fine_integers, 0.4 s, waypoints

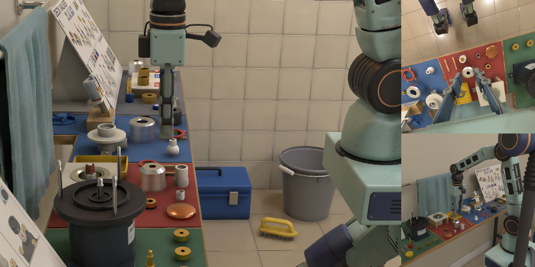R 447 35 132, 0 0 -100, -1 100 0, 36. Base. Camera 466 1103 521, -7 -93 -36, -100 7 3
44651,3529,13242,-147,31385,12,3622,0,0,0

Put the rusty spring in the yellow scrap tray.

56467,8932,13041,-153,31449,12,3622,2,0,0
